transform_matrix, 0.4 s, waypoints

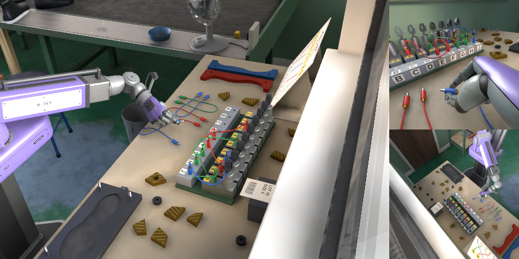R 500 452 46, 60 35 -72, 58 -81 10, 0, tips 15 33 122, 16 57 121, 7 32 70, -8 29 65, -16 32 57. Base. Camera 1101 -645 962, -34 71 -61, 92 40 -4
matrix: 0.545 0.583 0.603 0.500 0.476 -0.807 0.351 0.452 0.691 0.095 -0.717 0.046; gripper: 0.000; thumb: 0.015 0.033 0.122; index: 0.016 0.057 0.121; middle: 0.007 0.032 0.070; ring: -0.008 0.029 0.065; little: -0.016 0.032 0.057
base: 0.000 0.000 0.000

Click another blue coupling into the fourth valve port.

matrix: 0.461 0.688 0.561 0.505 0.655 -0.690 0.308 0.452 0.599 0.225 -0.768 0.077; thumb: 0.016 0.042 0.119; index: 0.017 0.050 0.120; middle: 0.007 0.033 0.073; ring: -0.009 0.029 0.063; little: -0.016 0.031 0.059
